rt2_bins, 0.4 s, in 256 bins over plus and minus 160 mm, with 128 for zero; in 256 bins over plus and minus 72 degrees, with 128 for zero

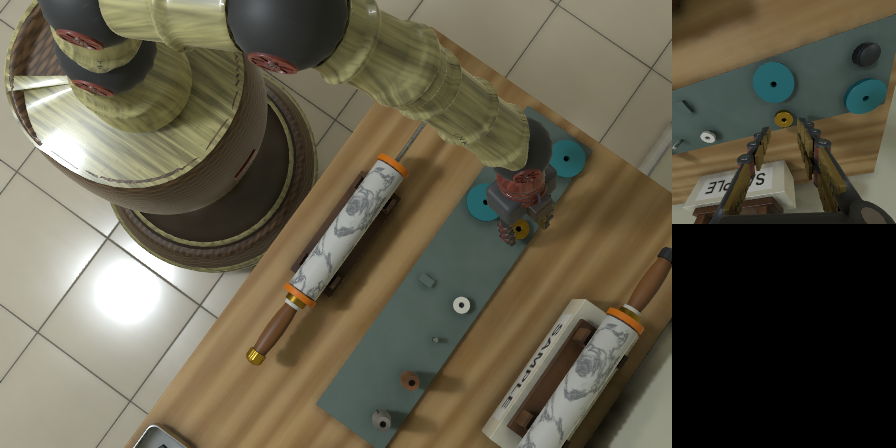R 639 160 62, 33 -9 -94, 27 96 0, 43. Base. Camera 467 -99 1352, -6 7 -100, 83 56 -1

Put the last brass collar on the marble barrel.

0 130 127 110 128 128 127 171 128 128 128
